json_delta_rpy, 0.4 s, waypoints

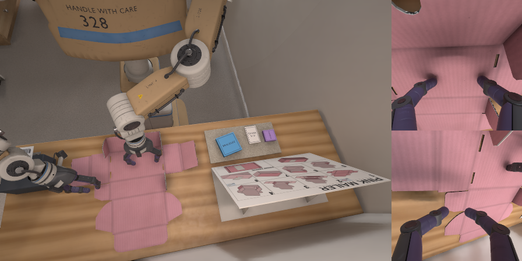R 497 -182 49, 22 41 -89, -10 91 39, 26, tips 0 -21 146, 0 21 146. L 422 -5 19, 21 0 -98, 0 100 -1, 68, tips 0 43 146, 0 -42 147. Base. Camera 618 104 754, -37 13 -92, 16 98 7

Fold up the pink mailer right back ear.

{"right": {"position": {"x": 1.5, "y": 0.7, "z": -8.6}, "rotation": {"roll": -0.1, "pitch": -0.3, "yaw": -0.2}, "thumb": {"thumb_x": 0.0, "thumb_y": -0.1, "thumb_z": 0.0}, "index": {"index_x": 0.0, "index_y": 1.0, "index_z": -0.6}}, "left": {"position": {"x": -1.1, "y": 2.2, "z": -14.2}, "rotation": {"roll": 0.4, "pitch": 0.3, "yaw": -0.1}, "grip": 0.63, "thumb": {"thumb_x": 0.0, "thumb_y": 1.9, "thumb_z": 0.1}, "index": {"index_x": 0.0, "index_y": -8.2, "index_z": 1.2}}, "base": {"forward": 0.2, "left": 0.0, "turn_left": 0.0}}
